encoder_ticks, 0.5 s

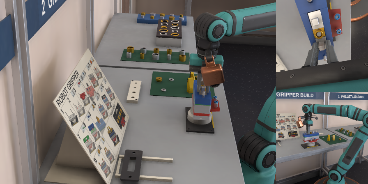R joints -24 -27 119 -1 88 -56, 355 130 143, 0 -1 -100, -99 17 -1, 19. Camera 729 1506 798, -9 -90 -43, -100 9 3
1769,1744,3397,2038,3054,1415,19

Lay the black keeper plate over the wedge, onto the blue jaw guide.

1737,1804,3316,2038,3073,1447,59
